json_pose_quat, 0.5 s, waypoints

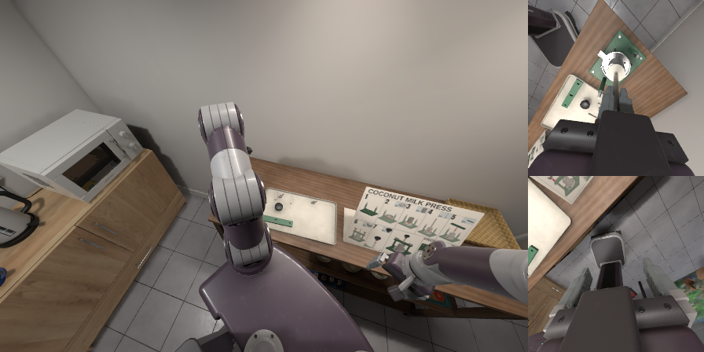R 321 -138 264, 0 0 -100, 0 -100 0, 94. L 233 528 221, 0 0 -100, 50 87 0, 11. Base. Head 47 52. Camera -7 57 876, 42 45 -79, 73 -68 0
{"right": {"position": [0.321, -0.138, 0.264], "rotation": [0.001, 1.000, 0.000, -0.001], "gripper": 0.094}, "left": {"position": [0.233, 0.528, 0.221], "rotation": [0.001, -0.258, -0.966, 0.001], "gripper": 0.011}, "base": [0.000, 0.000, 0.000], "head": [0.821, 0.909]}

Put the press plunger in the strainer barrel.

{"right": {"position": [0.321, -0.139, 0.264], "rotation": [0.001, 1.000, 0.000, 0.000]}, "left": {"position": [0.234, 0.527, 0.175], "rotation": [0.001, -0.259, -0.966, 0.000], "gripper": 0.000}, "head": [0.810, 0.907]}
